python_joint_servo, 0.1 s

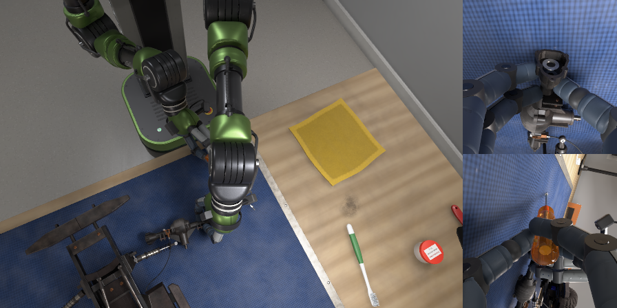R joints -20 4 116 -13 -90 -8, 622 -60 48, 90 25 -35, 25 35 90, 2, tips 0 -11 144, 12 0 144, -12 17 145. L joints -24 60 33 5 -56 -158, 745 -137 28, -15 -28 -95, 98 -14 -12, 9, tips 0 20 144, 12 -9 145, -12 -4 145. Torso joints 546. Camera 847 -165 722, -30 21 -93, 44 90 6
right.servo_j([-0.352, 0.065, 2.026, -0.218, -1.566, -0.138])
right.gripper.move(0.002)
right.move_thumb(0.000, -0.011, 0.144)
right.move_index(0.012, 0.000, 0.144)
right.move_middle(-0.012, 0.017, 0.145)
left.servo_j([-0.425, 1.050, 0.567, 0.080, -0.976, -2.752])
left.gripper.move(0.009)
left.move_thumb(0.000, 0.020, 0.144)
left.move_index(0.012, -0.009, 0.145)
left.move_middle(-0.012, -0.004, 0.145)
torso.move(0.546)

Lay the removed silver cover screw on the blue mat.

right.servo_j([-0.351, 0.060, 2.036, -0.217, -1.576, -0.140])
right.gripper.move(0.000)
right.move_thumb(0.000, 0.008, 0.135)
right.move_index(0.012, 0.004, 0.146)
right.move_middle(-0.012, -0.017, 0.126)
left.servo_j([-0.426, 1.053, 0.560, 0.080, -0.974, -2.755])
left.gripper.move(0.000)
left.move_thumb(0.000, -0.014, 0.125)
left.move_index(0.012, 0.024, 0.122)
left.move_middle(-0.012, 0.017, 0.134)
